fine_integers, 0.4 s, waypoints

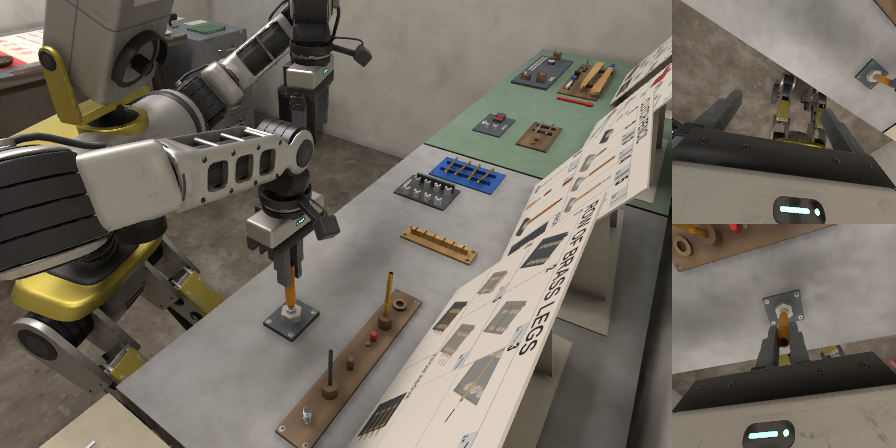R 355 -74 102, 0 0 -100, -32 -95 0, 14. L 305 178 219, 0 0 -100, 0 -100 0, 110. Base. Camera 553 -541 562, -21 78 -59, 96 28 2
35467,-7424,10179,-30993,5124,-27,1425,30540,17775,21884,31410,2,-3,11000,0,0,0

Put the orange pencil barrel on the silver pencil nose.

35481,-7427,9319,-30955,5392,-35,909,30545,17775,21880,31410,3,-5,11000,-13,0,0
